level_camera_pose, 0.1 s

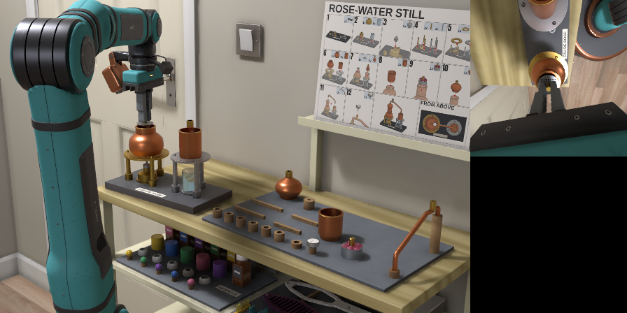R -227 407 1660, 0 100 -1, -47 -1 -88, 9. Camera 598, 0 29 96, 100 0 0
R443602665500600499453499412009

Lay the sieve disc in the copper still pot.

R444602665500600499453499412000
